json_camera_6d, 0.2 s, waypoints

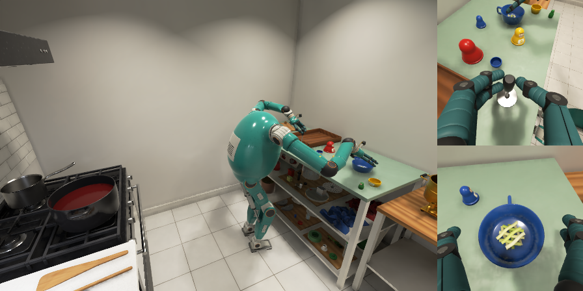R 1000 93 1435, 74 46 49, 35 37 -86, 126, tips 0 -87 138, 12 86 139, -12 86 139. L 696 -114 1716, 53 81 -24, -73 29 -62, 18, tips 0 17 145, 12 -17 147, -12 -18 147. Base. Camera 795, -4 -91 -40
{"right": {"position": [1.000, 0.093, 1.435], "rotation": [0.577, -0.809, -0.113, 0.346, 0.367, -0.863], "gripper": 0.126, "thumb": [0.000, -0.087, 0.138], "index": [0.012, 0.086, 0.139], "middle": [-0.012, 0.086, 0.139]}, "left": {"position": [0.696, -0.114, 1.716], "rotation": [0.434, -0.504, -0.747, -0.727, 0.293, -0.621], "gripper": 0.018, "thumb": [0.000, 0.017, 0.145], "index": [0.012, -0.017, 0.147], "middle": [-0.012, -0.018, 0.147]}, "base": [0.000, 0.000, 0.000]}

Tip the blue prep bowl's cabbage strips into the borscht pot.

{"right": {"position": [1.004, 0.110, 1.444], "rotation": [0.577, -0.809, -0.113, 0.345, 0.367, -0.864], "gripper": 0.126, "thumb": [0.000, -0.079, 0.143], "index": [0.012, 0.080, 0.142], "middle": [-0.012, 0.080, 0.142]}, "left": {"position": [0.696, -0.114, 1.716], "rotation": [0.434, -0.504, -0.747, -0.727, 0.293, -0.621], "gripper": 0.000, "thumb": [0.000, 0.012, 0.146], "index": [0.012, -0.012, 0.147], "middle": [-0.012, -0.013, 0.147]}, "base": [0.000, 0.000, 0.000]}
